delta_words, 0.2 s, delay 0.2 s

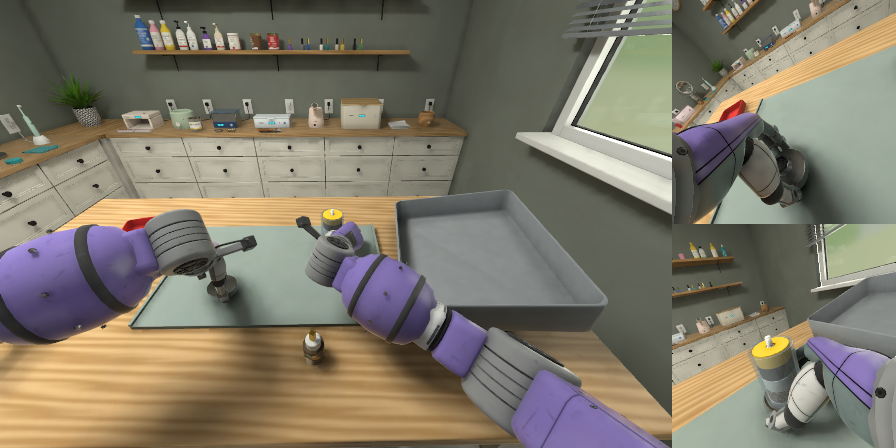R -10 405 507, -39 66 65, 80 -11 59, 59, tips 16 9 124, 24 78 125, 6 87 125, -10 41 58. L -242 406 353, 0 100 0, 49 0 -87, 51, tips 15 -11 124, 24 -77 126, 6 -77 125, -10 -42 56. Base. Head 1 35. Camera 435, 0 58 82, 100 0 0

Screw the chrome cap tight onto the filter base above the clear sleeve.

R right 3 down 2 near 5 tipaway 0 close 16t502538491i498481496m500480496r500501498 L right 6 up 77 away 3 ccw 3 close 15t501481498i499509499m500509498r500500500 E500500
